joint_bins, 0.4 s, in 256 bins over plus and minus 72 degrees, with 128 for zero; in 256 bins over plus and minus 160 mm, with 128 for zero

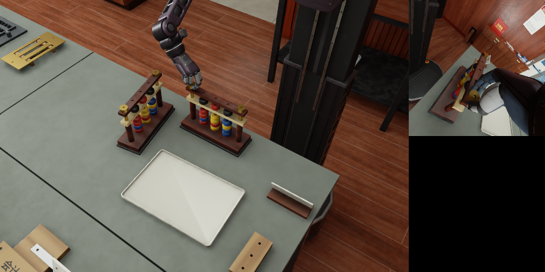R joints 0 59 -21 94 94 -66 -84, 334 -286 197, 0 0 -100, 8 100 0, 22, tips 14 22 104, 20 57 105, 5 57 104, -8 34 54, -18 33 49. Torso joints 921. Base. Camera 1102 363 1061, -52 -41 -75, -60 80 -1

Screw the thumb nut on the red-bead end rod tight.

122 129 131 132 127 136 137 18 128 129 128 128 127 128 128 127 128 128 128 126 128 128 126 128 128 128 128
